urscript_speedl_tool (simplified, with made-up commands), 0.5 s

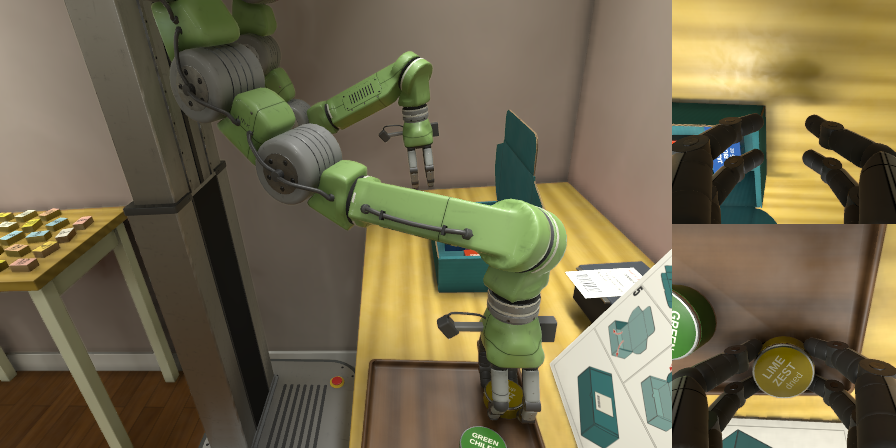R 184 500 418, 0 100 -1, 11 1 99, 35, tips 19 -26 146, 18 25 146, -18 26 146, -18 -27 146. L 175 385 984, 8 100 -1, 12 0 99, 36, tips 18 26 147, 18 -26 146, -18 -26 146, -18 26 147. Base. Camera 521, -5 44 89, 99 10 0

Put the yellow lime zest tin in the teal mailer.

right: speedl(in_tool([-0.002, 0.009, -0.083, 0.00, 0.00, 0.00]), a=5)
right: rq_move(215)
right: set_thumb([0.000, 0.000, 0.000])
right: set_index([0.000, 0.004, 0.001])
right: set_middle([0.000, 0.003, 0.002])
right: set_ring([0.000, 0.000, 0.000])
left: speedl(in_tool([0.000, 0.000, 0.000, 0.00, 0.00, 0.00]), a=5)
left: rq_move(182)
left: set_thumb([0.000, 0.000, 0.000])
left: set_index([0.000, 0.000, 0.000])
left: set_middle([0.000, 0.000, 0.000])
left: set_ring([0.000, 0.000, 0.000])
set_base([0.000, 0.000, 0.000])
